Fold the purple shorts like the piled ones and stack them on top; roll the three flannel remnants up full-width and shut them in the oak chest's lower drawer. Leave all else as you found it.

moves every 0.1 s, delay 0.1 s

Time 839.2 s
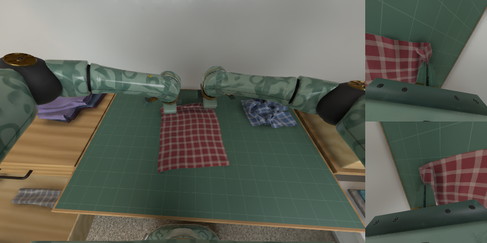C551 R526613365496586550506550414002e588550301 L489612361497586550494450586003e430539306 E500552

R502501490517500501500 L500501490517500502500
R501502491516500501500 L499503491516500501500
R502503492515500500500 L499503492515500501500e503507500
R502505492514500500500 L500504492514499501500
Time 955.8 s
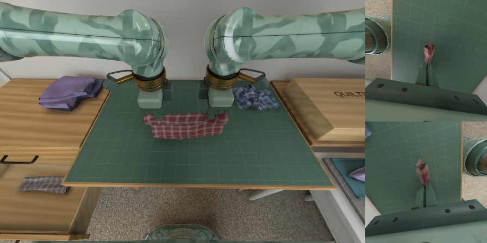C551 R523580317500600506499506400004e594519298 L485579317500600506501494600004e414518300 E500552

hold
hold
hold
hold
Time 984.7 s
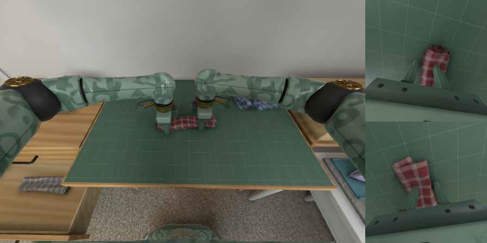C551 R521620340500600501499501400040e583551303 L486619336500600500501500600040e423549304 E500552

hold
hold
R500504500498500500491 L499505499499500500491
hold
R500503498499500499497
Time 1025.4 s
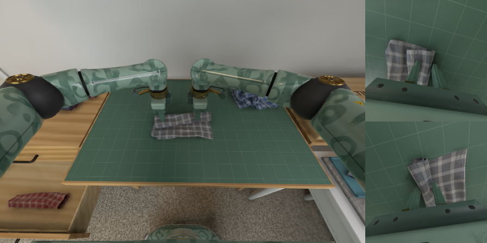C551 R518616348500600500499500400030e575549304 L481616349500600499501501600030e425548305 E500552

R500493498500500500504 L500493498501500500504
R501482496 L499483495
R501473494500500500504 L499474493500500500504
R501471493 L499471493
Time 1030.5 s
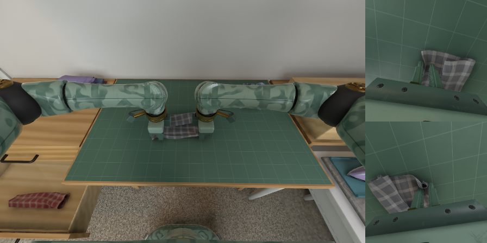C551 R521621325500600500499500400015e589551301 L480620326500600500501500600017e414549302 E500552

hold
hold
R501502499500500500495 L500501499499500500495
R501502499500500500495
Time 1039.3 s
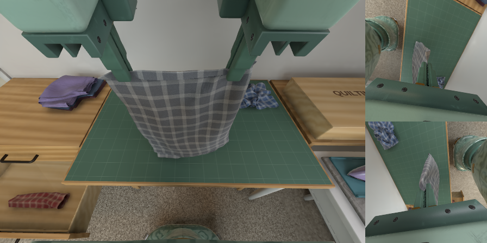C551 R521531297500596527499527404003e594485278 L480530297501596527500473596002e408485277 E500552

hold
hold
hold
hold
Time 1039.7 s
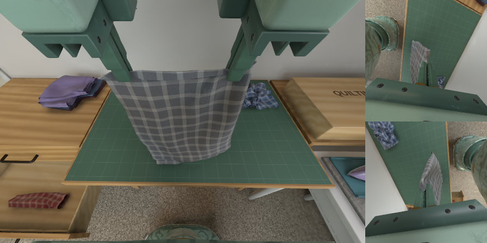C551 R521531297500596527499527404003e594485278 L480530297501596527500473596002e408485277 E500552

B493500500
B479501500
B465502499
B461502499
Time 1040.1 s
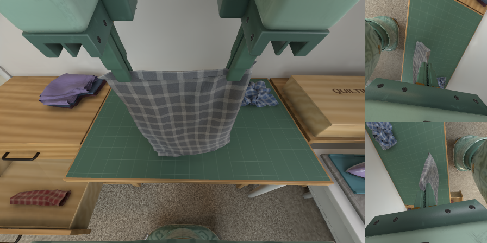C552 R521531297500596526499526404003e594485278 L480530297500596527500473596002e408485278 E500552

B469502499
B485501500
R500502506500500500500
hold
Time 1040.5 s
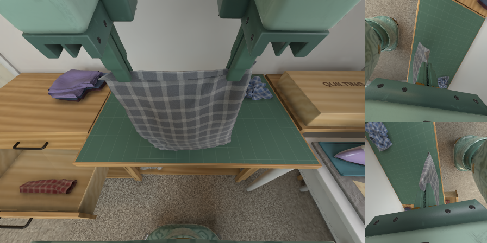C551 R521531297500596528499528404003e594485279 L480530297501596528500472596002e408485278 E500552

hold
hold
hold
hold
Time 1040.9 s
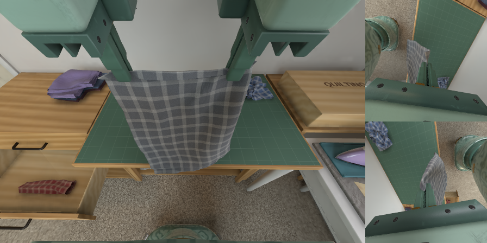C551 R521530297500596528499528404003e594485278 L480530297501596528500472596002e408485278 E500552

hold
hold
hold
R500502487 L500502487
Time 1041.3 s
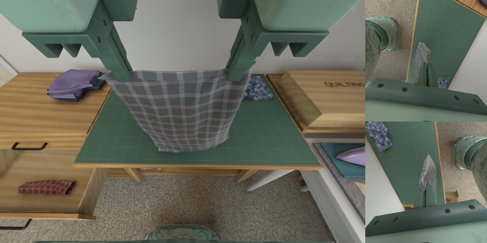C551 R521531297500596528499528404003e594485278 L480530297501596527500473596002e408485277 E500552

R501505476 L501505475
R501505468 L501505468
R501507470500499499500 L501507470
R501519482496499499500 L500519482497500500500
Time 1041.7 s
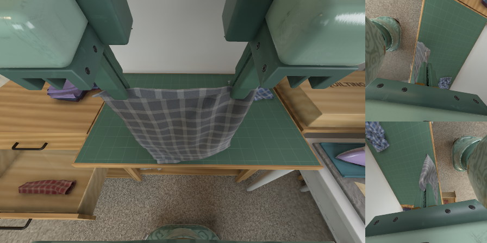C551 R521532287500596528499528404003e594483275 L480532288500596528500472596002e408483275 E500552

R500532494493500500500 L500532493493500500500
R500540501492501500500 L500539500491500500500
R500540501492500500500 L500540501491500500500
R500539499492500500500 L499539499492500500500
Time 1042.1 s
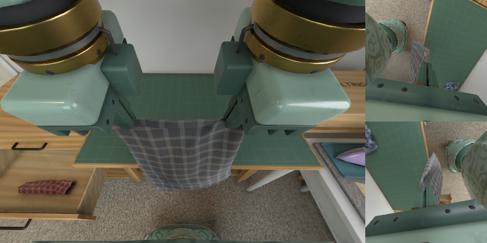C551 R522546284500598519499519402003e594487279 L480545284500598519500481598002e408487278 E500552

R500536499492500500500 L500536498493500500500
R500523500 L500523499496500500500
hold
hold
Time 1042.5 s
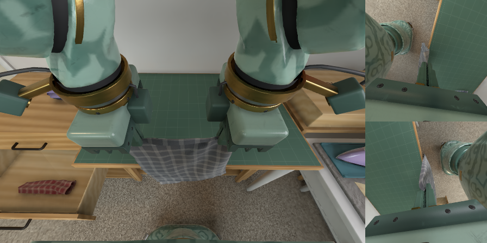C551 R521558284500599511499511401003e593495286 L480558284500599511500489599002e409495286 E500552

hold
hold
hold
R501500500 L500499501
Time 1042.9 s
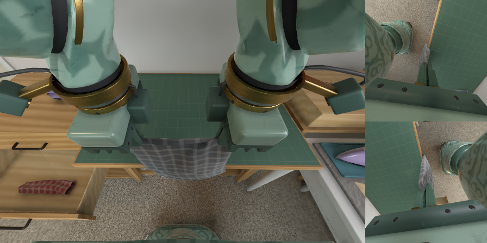C551 R521558284500599511499511401003e593495287 L480558284500599511500489599002e409495286 E500552

L500499501
hold
L500500500
hold
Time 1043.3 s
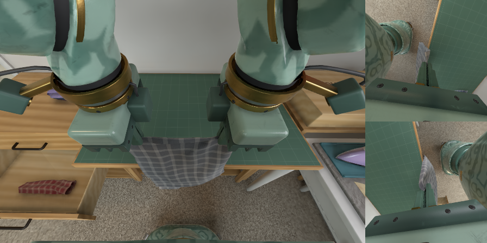C551 R522558285500599511499511401003e593496287 L480557285500599511500489599002e409495286 E500552

hold
R500499500
hold
hold
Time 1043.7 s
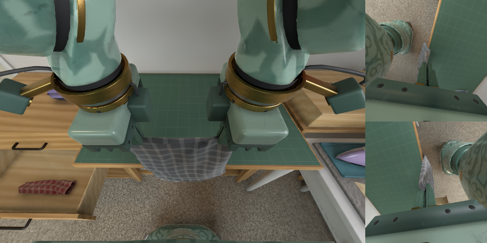C551 R522558285500599511499511401003e593496287 L481557285500599511500489599002e409495286 E500552

hold
hold
R500509512501500500500 L500508512501500500500
R500517525502500500500 L500517525502500500500
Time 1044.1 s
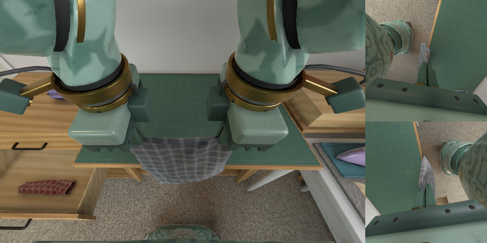C551 R522558285500599511499511401003e593496287 L481558285500599511500489599002e409495287 E500552

R500522533503500500500 L500522532503500500500
R501521533504500500500 L500522532504500500500
R500520531504500500500 L500520531505500500500
R500520531504500500500e502524511 L500520531504500500500
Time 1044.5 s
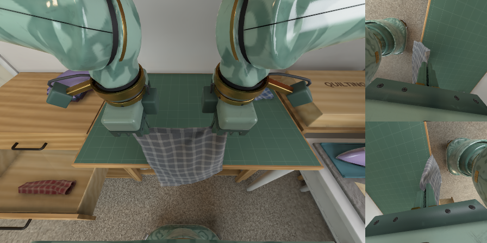C551 R522567298500599515499515401003e594503291 L481567298500599515500485599002e409503291 E500552

R500521532504500500500e501525511 L500521532504501500500
R501521532504500500500 L500521532504501500500
R501520531504500500500 L500520531505500500500
R500520531505500500500 L500521531505500500500
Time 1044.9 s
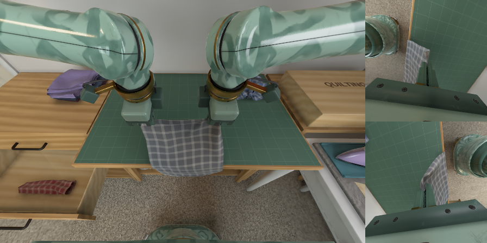C551 R522576311500598519500519402003e594513296 L481576311500598519501481598002e409512295 E500552

R500521533505500500500 L500522533505500500500e501525508
R500522535506500500500 L500522535505500499500e500527507
R501522536506500500500 L500521536506500499500
R501522536506500500500 L500521536507500500500
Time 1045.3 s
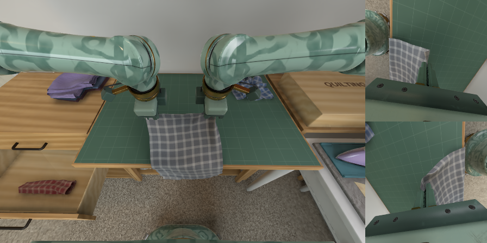C551 R522586325501597526500526403003e593523299 L481585326500597525501475597002e410522299 E500552

R500521536506500500500 L500522536507500500500
R500521536506500500500 L500522536506500500500
R500521536506500501500 L500521536506500500500
R501521536507500501500 L501521536507500500500
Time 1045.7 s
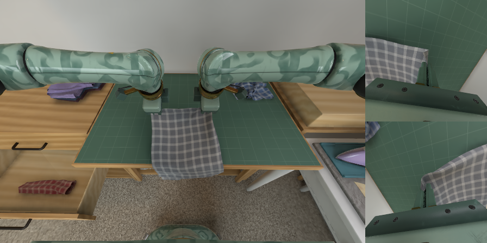C551 R522595340501595532500532405003e591532301 L481595340500595533501468595002e412531301 E500552

R501521536507500500500 L501521536507500499500
R500521536507500500500 L500520536507500499500
R500518536510500500500 L500517536510500500500
R501514535514500500500 L501514535515500500500
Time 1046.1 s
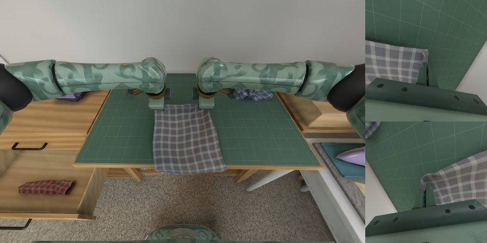C551 R522604355500591541500541409003e588541302 L481604355500591541500459591002e415540303 E500552

R501511535517500500500 L501512535517501500500
R500511535517500500500 L500512534517501499500
R500511535517500500500 L500512534517500499500
R500511534517500500500 L500511535517500500500
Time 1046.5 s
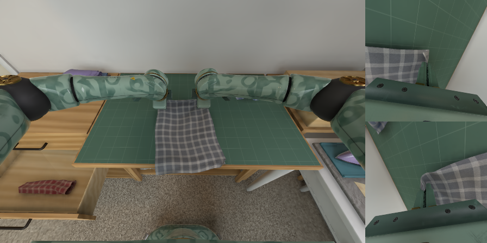C551 R522610370501580559500559420003e584548303 L481610370501580560501440580002e419548303 E500552

R501511534517500500500 L500510535517500500500
R500510531516500500500 L501509531516500500500
R500506520510500500500 L500506519510500500500
L500501507
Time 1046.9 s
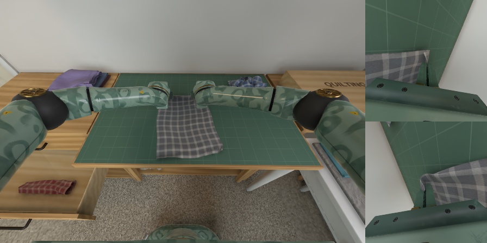C551 R522615383501566575500575434003e580556302 L481615383500566575501425566002e423555303 E500552

R501497501502500501500
hold
R500499500
hold
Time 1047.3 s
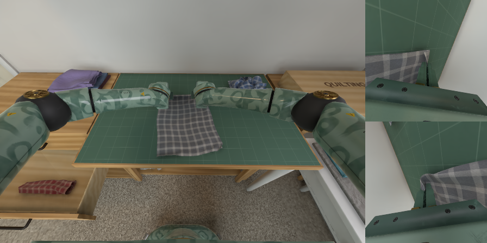C551 R522615384500564577500577436003e579557302 L481615384500565576501424565002e424557303 E500552

hold
hold
R500499499
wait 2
R501500502493500500500 L500498499
R501500504485500500500
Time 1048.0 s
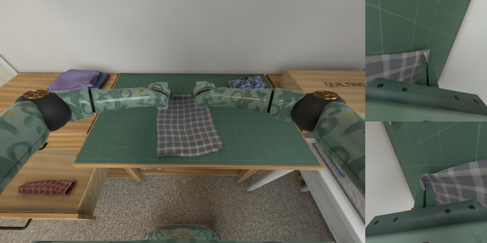C551 R522615384500565576500576435003e579557302 L481615384500565576501424565002e424557303 E500552

R500499506482500500500 L499499500
R500500505483500500512 L499500500501500500500
R500498503487500500500
R500496500491500500522
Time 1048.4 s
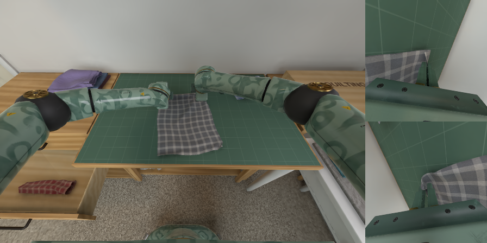C551 R523616386501581558500558419015e573553304 L481615384500564577501423564002e424557303 E500552

R500495499494500500500
R500494498494500500503
R499489493492500500500
R499482488489500500500e498485502
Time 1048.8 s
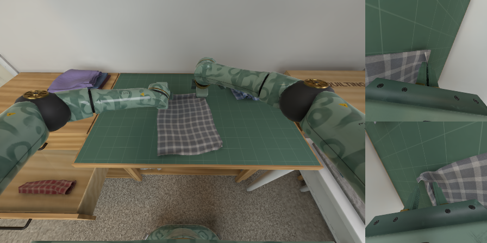C551 R522614386500587550500550413034e570552305 L481615384500564577501423564002e424557303 E500552

R500478485488500500500e500482502
R500478484488500500503
R500487481488500500500
R500495479487500500500
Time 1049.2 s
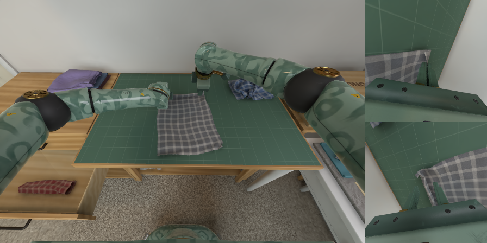C551 R522605380500594535500535406037e569545306 L481614384500564577501423564002e424557303 E500552

R500499478487500500500
R500499478487500500500
R500499477487500500500
R500499479487500500500
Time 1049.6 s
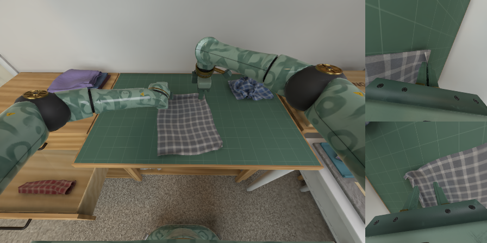C551 R522605371500599517500517401037e569544306 L481614384500564577501423564002e424557303 E500552

R500500487492500500500
R500500495
hold
hold
hold
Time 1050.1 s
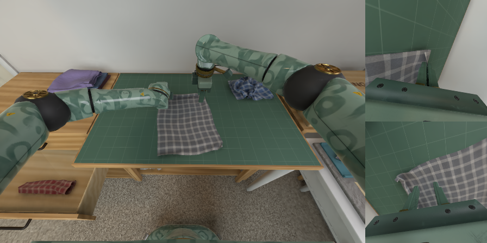C551 R522605366500600507500507400037e568544306 L481614384500564577501423564002e424557303 E500552

L500499499
L500499498e500495501 B501500500
R500499499 L500499495e498496500 B504500500
L500499493 B506500500
L499501491 B509500500
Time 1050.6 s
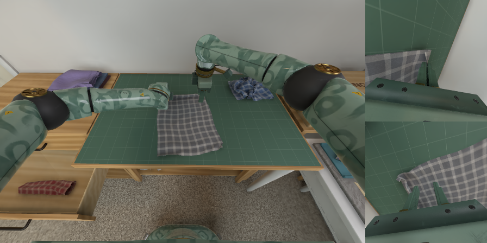C551 R522605366500600507500507400037e568544306 L481614383500564577501423564002e424556303 E500552

L499500489 B511500500
L500499487 B513500500
L499500485 B514500499
L499500484 B515499499
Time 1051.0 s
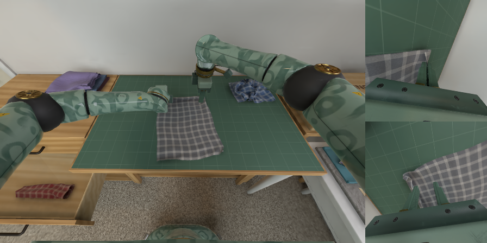C551 R522605366500600507500507400037e568544305 L481614378500564577501423564002e421556301 E500552

L499500484 B516499500
L500499484 B516500500
L499500484 B515500500
L499500485 B514500499
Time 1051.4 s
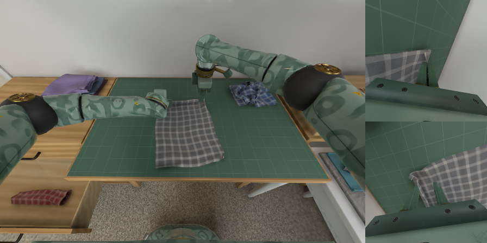C551 R522605366500600507500507400037e568544305 L480614371500564577501423564002e417557300 E500552

L499499486 B513500500
L500499488 B512500500
L499500490 B510500500
L500499492 B508500499
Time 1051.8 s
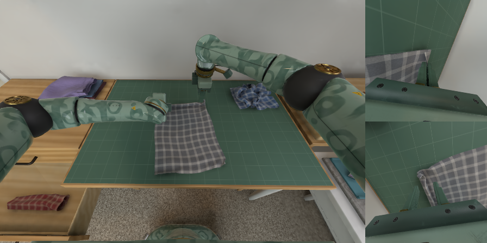C551 R522605366500600507500507400037e568544305 L480614366500564577501423564002e415558299 E500552

L500499494 B505500500
hold
hold
hold
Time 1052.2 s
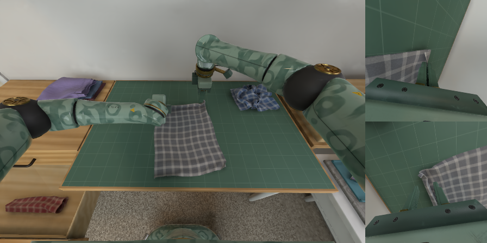C551 R522605366500600507500507400037e568544306 L480614364500564577501423564002e414558299 E500552

hold
hold
hold
hold
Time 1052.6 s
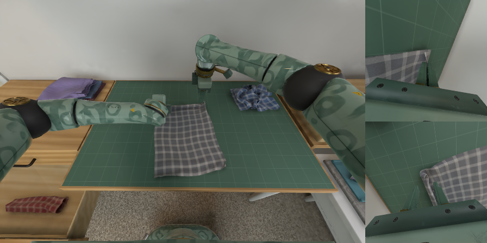C551 R522605366500600507500507400037e568544306 L480614364500564577501423564002e414558299 E500552

hold
hold
L500500496501500500500
L501500492502500500500
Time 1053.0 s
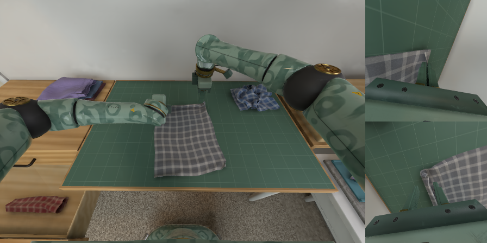C551 R522605366500600507500507400037e568544306 L480614364500564577501423564002e414558299 E500552

L501501490502500500500
L500501491502500500500
L500502491503500499500
L500503491
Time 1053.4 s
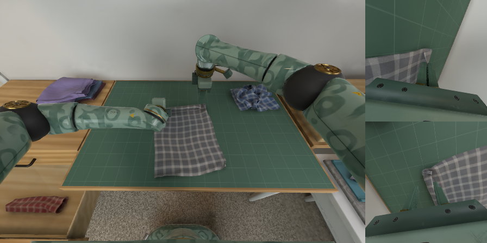C551 R522605366500600507500507400037e568544306 L480615361500562579500421562002e413560298 E500552

L500504492503500500500
L500504493
L500502495
hold
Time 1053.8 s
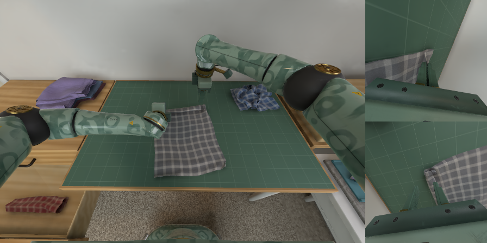C551 R522605366500600507500507400037e568544306 L480617358501559581500419559002e412563297 E500552

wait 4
L501500499
hold
hold
hold
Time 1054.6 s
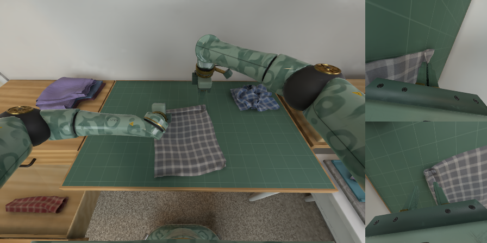C551 R522605366500600507500507400037e568544306 L480617357501559581500419559002e412563297 E500552

R500500497501500500500 L500499500501500500511
R500501495502500500500 L500498499
R500501492504500500500 L500498494499500500500
R500500490505500500500 L500496490497500500500
R500499489506500500500 L500494489497500500500
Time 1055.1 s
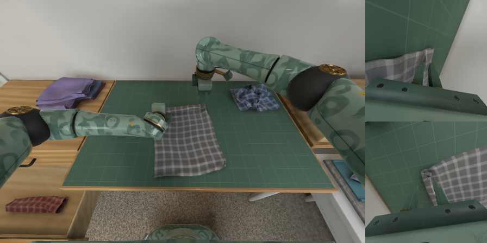C551 R522606364500599510500510401037e571544306 L480616357501559581500419559013e412563297 E500552

R500499489506500500500 L500493490497500500503
R500500488505500500500 L500493494494499500500
R500500488504500500500 L500492497491499500503
R500500488504500500500 L500491499489500500500e501483506
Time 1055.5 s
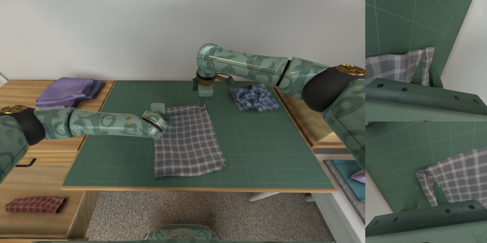C551 R522606360500598519500519402037e579544305 L480614353500563577500423563016e411562297 E500552

R500500487505500500500 L500491499489500500503
R501500487505500500500 L500491500489500500500
R501501488504500500500 L501492498488500500505
R501501489504500500500 L501493493488500500500
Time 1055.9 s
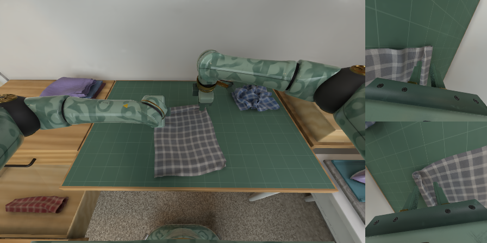C551 R522606355500597526500526403037e584543303 L480610353500575567500433575022e411555299 E500552

R500501489504500500500 L502494488488500500506
R500501489505500500500 L502495485487500500500
R500502489505500500500 L502496484487500500505
R500502489504500500500 L502496484487500501500
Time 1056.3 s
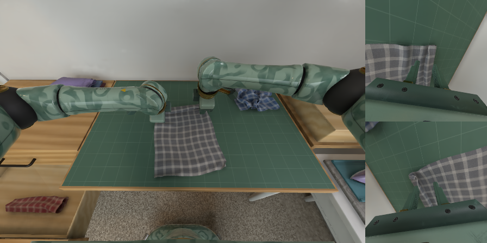C551 R522606351500595532500532405037e588543302 L481608349501585552500448585033e412551300 E500552

R500501490504500500500 L502495485488500500500
L502496490492500500500
R500500497501500500500
hold
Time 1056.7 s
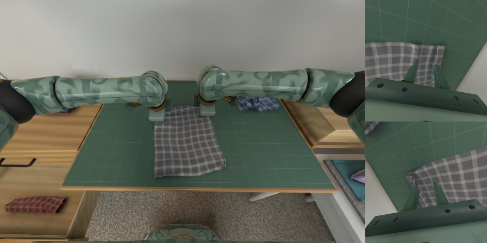C551 R522607347500593537500537407037e590544301 L482606343501593538500462593038e413548301 E500552

hold
hold
hold
R502501479496498500500 L502501479496500500500
R505502458492496499503 L504502457492500500500
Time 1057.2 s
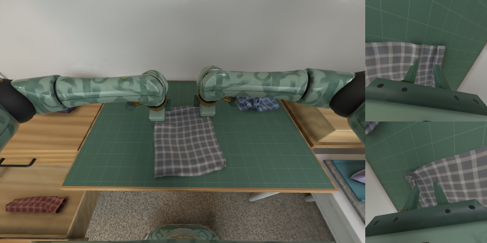C551 R522607346500593537500537407037e590544301 L482607343500593537500463593038e413547301 E500552

R506501447490495499500 L506502446490500500500
R506501446489495499500 L506502446489500500500
R506502448488496499500 L506503447488499501500
R506503448489496499500 L506502447489499501500
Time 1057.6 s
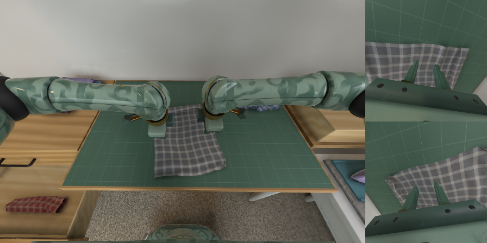C551 R525608325499597523507523403040e596542299 L484608321501597524500476597038e412546301 E500552

R506502446489495499500 L506502445489500500500
R506502446488495499500 L506502445488500500500
R506501447488495499500 L506502447488500500500
R506502450489495499500 L506501450489500500500
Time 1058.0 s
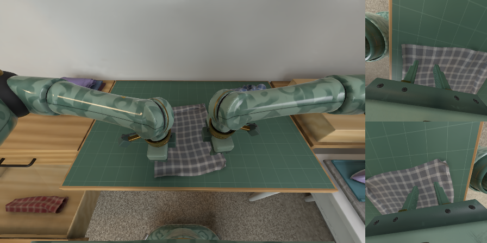C551 R527609304499600508513508401040e599541297 L487609299500600508500492600038e415544302 E500552

R504501467493497499500 L503500467493500500500
R501500486 L501500486
hold
hold
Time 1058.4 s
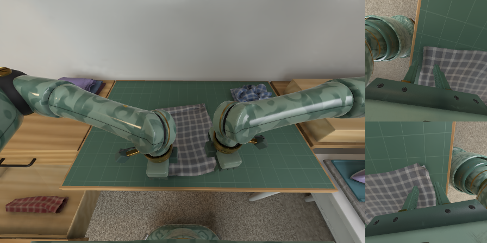C551 R529609292500600500517500401040e600540297 L488609288500600500500500600038e418544303 E500552

R501507498500499500500 L500507500500499500500
R502514497500498500500 L500514500500498500500
R502518496500498500500 L500517500500498500500
R501518497500498500500 L500517500500498500500
